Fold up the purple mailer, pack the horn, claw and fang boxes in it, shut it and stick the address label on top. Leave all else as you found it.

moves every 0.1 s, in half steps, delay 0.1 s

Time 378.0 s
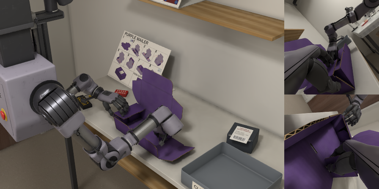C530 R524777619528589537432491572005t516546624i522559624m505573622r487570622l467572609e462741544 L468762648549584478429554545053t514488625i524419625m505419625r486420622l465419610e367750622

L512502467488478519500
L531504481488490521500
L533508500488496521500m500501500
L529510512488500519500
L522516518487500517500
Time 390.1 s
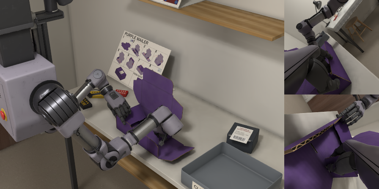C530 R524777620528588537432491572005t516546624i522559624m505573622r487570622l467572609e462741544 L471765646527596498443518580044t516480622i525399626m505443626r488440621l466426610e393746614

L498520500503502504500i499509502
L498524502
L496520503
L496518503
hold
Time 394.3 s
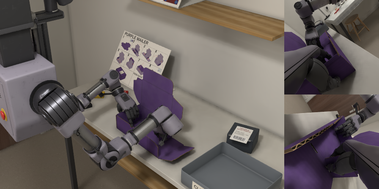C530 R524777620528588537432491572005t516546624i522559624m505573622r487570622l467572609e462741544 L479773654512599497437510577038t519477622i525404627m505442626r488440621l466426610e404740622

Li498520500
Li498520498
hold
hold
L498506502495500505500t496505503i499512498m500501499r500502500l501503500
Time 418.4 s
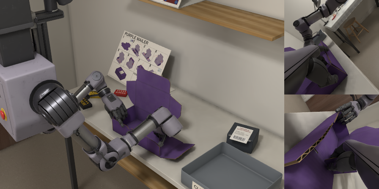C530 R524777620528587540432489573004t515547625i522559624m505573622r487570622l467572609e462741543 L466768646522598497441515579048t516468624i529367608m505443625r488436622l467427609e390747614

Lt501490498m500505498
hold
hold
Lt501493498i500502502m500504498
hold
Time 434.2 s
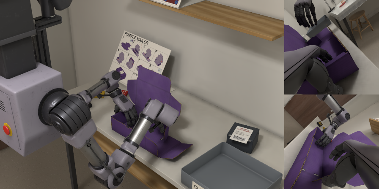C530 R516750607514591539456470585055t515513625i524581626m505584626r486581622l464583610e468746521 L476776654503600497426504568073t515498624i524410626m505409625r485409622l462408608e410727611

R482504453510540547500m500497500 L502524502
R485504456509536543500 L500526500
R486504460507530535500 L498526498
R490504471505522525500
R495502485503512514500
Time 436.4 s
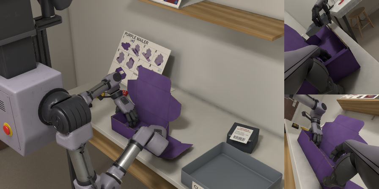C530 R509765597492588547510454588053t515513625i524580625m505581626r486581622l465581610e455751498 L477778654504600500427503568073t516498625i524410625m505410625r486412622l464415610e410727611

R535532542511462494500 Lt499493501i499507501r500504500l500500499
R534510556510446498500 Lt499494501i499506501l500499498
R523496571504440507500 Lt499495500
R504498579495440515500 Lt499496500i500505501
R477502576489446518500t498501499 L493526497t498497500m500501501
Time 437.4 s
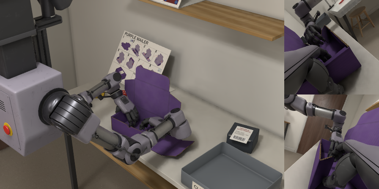C530 R501772624447581523456450574051t514513624i523579626m505579626r486587621l466577609e484731540 L477778655505600500426503568069t518496624i524412625m505413625r486417622l465418609e410727611

R464504493t500499500i500502500m500501500r501493500
R485500495t500496500m500502500l499504500 Lt498500500i500502500
R513488495500502498500t501494501
R530474496501506496500
R544458495505510493500t501497501 Li500502501
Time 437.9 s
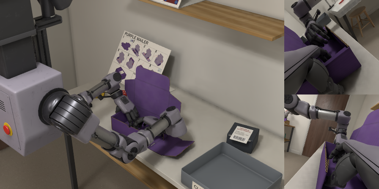C530 R496771624444581519454451574052t515513624i523580625m505580625r486580621l465581609e481731542 L477778655505600500426503568069t517497624i524412625m505413625r486417622l465418609e410727611

R548450494507512493500
R546442487507514493500t501500500
R541436479506516491500
R532444477505514493500t500502499
R523456481503510495500
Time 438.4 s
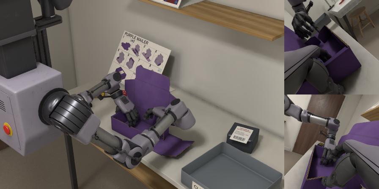C530 R509756622454584530459450576054t516511625i523580625m505581625r486580621l465581609e485733536 L477777655505600500426504568069t517497624i524412625m505413625r486417622l465418609e410727611

R512476487502506498500
R503492493
hold
hold
hold
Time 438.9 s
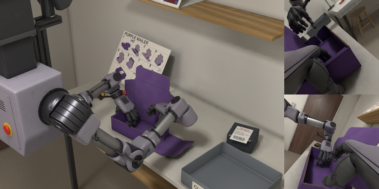C530 R511751620456584532461450577052t515513624i523580625m505581625r486580621l465581609e487734532 L477777655505600500426504568069t517497624i524412625m505413625r486417622l465418609e410727611

hold
R524506487509498492500t500502500i500498500m500498500r500498500l500498500
R552510477519496482500t500505500i500495500m500495500r500495500l501496500
R583514467527494472500m500495500l501495500
R597520466532492469500t500504500i500495500m500495500r500495500l501496500
R587540474527492472500t500504500i499495500m500495500r500496500l501496500
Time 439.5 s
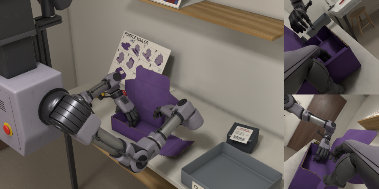C530 R521753617465584541453446570044t515517624i523576626m505576625r487576621l466577609e492732529 L477777655505600500426504568069t517497624i524412625m505413625r486417622l465418609e410727611

R559564488518494480500i499495500m500495500r500496500l501495500
R514570509510496490500t500504500i499494500m500495500r500496500l501495500
R479564525505496493500t500504500i499494500m500495500r500496500l501495500
R444538536506494489500t500504500i499494500m500495500r500496500l501495500
R424514540512494479500t500504500i499494500m500495500r500496500l501495500
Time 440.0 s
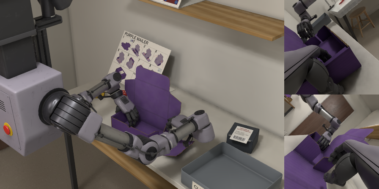C530 R533766617475581553441444558031t515522624i522567626m505568625r487570621l467570609e499725532 L477777655505600500426504568069t517497624i524412625m505414625r486417622l465418609e410727611

R422502547521496465500t500504500i499494500m500495500r500496500l501495500
R431500553528502456500t500504500i499494500m500495500r500496500l501495500
R455498552524508458500t500504500i499495500m500495500r500497501l501495500
R471500547519512465500t500504500m500495500r500497501l501495500
R487500527511508482500t500504500m500496500r500496501l501496500
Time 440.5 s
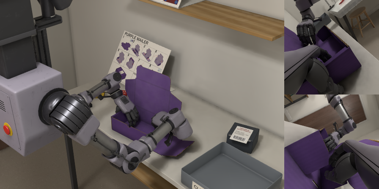C530 R517767631498575566425455549016t515528624i521558626m505560625r488562621l469562609e481737533 L477777655505600500426504568069t517497624i524412625m505413625r486417622l465418609e410727612

R495498507t500505500r500496500
R507476482495496507500t500505500r500501500
R510452467491492516500t500505500r500501500
R513440463490490520500t500501500i500499500r500499500
R510446467489492518500t500505498i500496498m500498499r500499500
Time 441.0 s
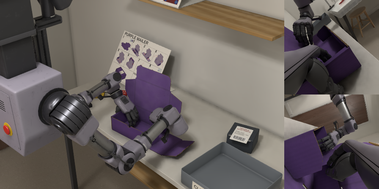C530 R517762632502574568424457549006t515535624i521556626m505556625r488560622l470558609e479738533 L477777655505600500426504568069t517497624i524412625m505413625r486417622l465418609e410727611

R506470478492494512500t499502500i500500499m500499500r500497500
Ri500501500m500501500
Rt500500501m500501500
R497502496
hold
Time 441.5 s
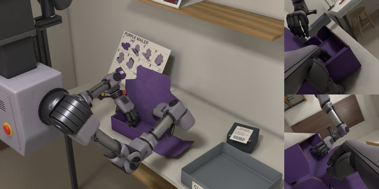C530 R518755628492577564426453548003t515538624i521556625m505556625r488557622l470558609e484735532 L477777655505600500426504568069t517497624i524412625m505413625r486417622l465418609e410727611

hold
hold
R514500479491502504500t500499500i500501500m500501500r500501500l500501500
R532496457479502506500t500495500i500505500m500505500r500504500l499504500
R555492432465502507500t500492500i501508500m500508500r499508500l499506500
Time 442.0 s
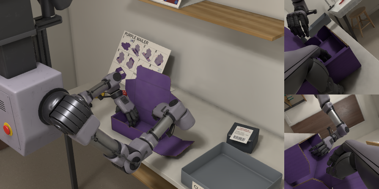C530 R519755627492578562427453549003t515538624i521556625m505556625r488557622l470558609e485735531 L477777655505600500426504568069t517497624i524412625m505413625r486417622l465418609e410727611

R565492419455502509500t500489500i501510500m500510500r499510500l498510500
R574492412449504510500t500489500i501511500m500511500r499510500l498511500
R574498412451504510500t500489500i501511500m500511500r499510500l498510500
R561522426458502506500t500489500i501511500m500511500r499511500l498510500
R542550447467502500500t500489500i501511500m500511500r499511500l498510500
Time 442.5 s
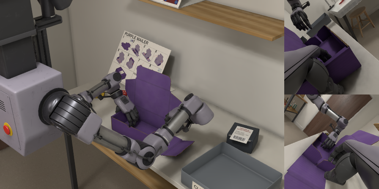C530 R537754603485595526432471568036t515522624i523573625m505573625r487573622l466573610e501725529 L477777655505600500426504568069t517497624i524412625m505413625r486417622l465418609e410727611

R521572471479500496500t500491500i501508500m500508500r499509500l498508500
R509580484487500495500l499505500
R501570494
R496560499500500500500
R484538509505500503500
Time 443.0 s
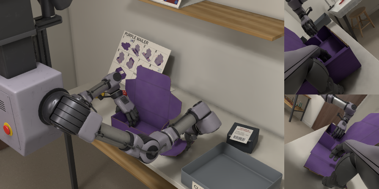C530 R542771598487598513432481571056t515511624i524582625m505582625r486583622l464583610e501723532 L477777655505600500426504568069t517497624i524412625m505413625r486417622l465418609e410727611

R471514520509500506500
R461488528510500508500
R456468533507500507500
R449452539507500507500
R450446537508500509500t500503500
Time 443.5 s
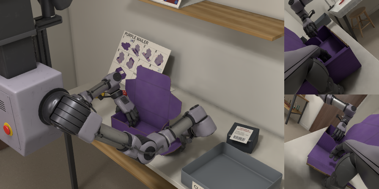C530 R535771604482597519433474570059t515509624i524582625m505582625r486583622l464583610e498726533 L477777655505600499426504568069t517497624i524412625m505414625r486417622l465418609e410727612

R450440535510500510500
R450438533511500512500
R446444537513500514500t501506500
R441450543513500516500t502507500
R438466547513500516500
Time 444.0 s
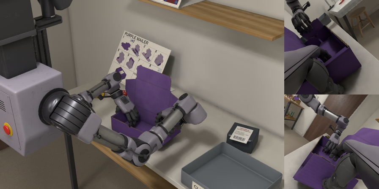C530 R522755614474593528436462567060t513507624i524582625m505582625r486583622l464583610e492729534 L477777655505600499426504568069t517497624i524412625m505414625r486417622l465418609e410727612

R437478550513500514500t503506500
R442494545510500510500
R454504534506500507500
R473506518
Rt501501500
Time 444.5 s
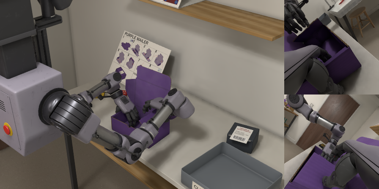C530 R508749626466587536440451563055t515512624i524582625m505582625r486583622l464583610e485731540 L477777655505600500426504568069t517497624i524412625m505414625r486417622l465418609e410727611

hold
Rt500501501
R499502494t500503500i500498500m500499500r500498500
R511490482502496502500t499505500i499495500m500495500r500495500l501496500
R528476466503492504500t499509500i499492500m500492500r501492500l502493500
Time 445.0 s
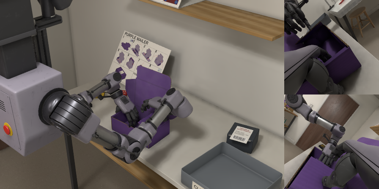C530 R507749627466587536440450563054t516513625i524582625m505582625r486583622l464583610e484731541 L477777655505600500426504568069t517497624i524412625m505414625r486417622l465418609e410727612

R550464447503488505500t500504500i500495500m500490500l502491500
R564460434505488505500t500503500i500495500m500496500r500495500l501497500
R579472425505492505500t500503500i500496500m500497500r500495500l501497500
R586490419503498505500t500504500i500496500l501497500
R588504419503500505500t500504499i500498500
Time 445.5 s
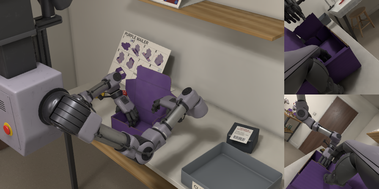C530 R520741614460584536436446555038t515520624i523573625m505573625r487573622l466575610e498725532 L477777655505600500426504568069t517497624i524412625m505413625r486417622l465418609e410727611

R584516422503500505500t501515497i499493499m500495499
R570538435t500500501i500500501m500499500
R555556448t500504500i500498500m500499500
R520562478504500499500t500493501i500503500m500502501
R485556507508500498500t500496500
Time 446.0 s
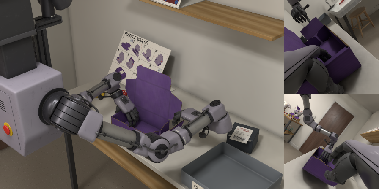C530 R541748596457582538439442554027t515527624i522569625m505570625r487571622l467572610e511715525 L477777655505600500426504568069t517497624i524412625m505413625r486417622l465418609e410727611

R456546533514498497500
R444530546518498496500
R438520547523498493500
R440516545525500493500
R444514538524500495500
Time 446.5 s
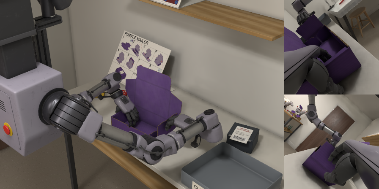C530 R529757606459576551436437543033t515523624i523571625m505571625r487571622l467572610e502725527 L477777655505600500426504568069t517497624i524412625m505414625r486417622l465418609e410727612

R451514528520498496500
R452516524517498494500
R453520522515498495500
R457520519513500495500
R458522517509500496500i500504502
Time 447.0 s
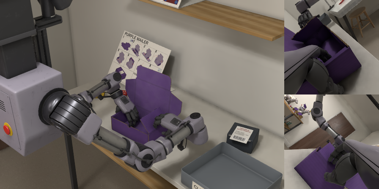C530 R518759614462569562432434532031t515523624i522568624m505571625r487571622l467572610e496730527 L477777655505600499427504568069t517497624i524412625m505414625r486417622l465418609e410727612

R467520511505500497500
hold
hold
hold
R490510502487504486500i500497499
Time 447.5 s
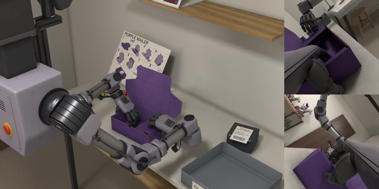C530 R513761617463566565431434528035t515522624i523574626m505571625r487571622l467572610e492733527 L477777655505600499427504568069t517497624i524412625m505414625r486417622l465418609e410727612

R487512507474512473500i500496499
R484514509466518464500
R484516509463520461500i500496500
R486516511466518462500
R489514508473516469500t501502501
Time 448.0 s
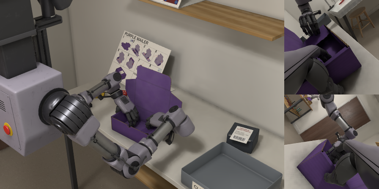C530 R512764618487584552422459548035t514521624i523571625m505571625r487571622l467572610e481738529 L477777655505600499427504568069t517497624i524412625m505414625r486417622l465418609e410727612

R493510504484510483500t501504500
Ri500499499
Rt502506500
R497506496498500500500t502507500
Rt502507499i500499500
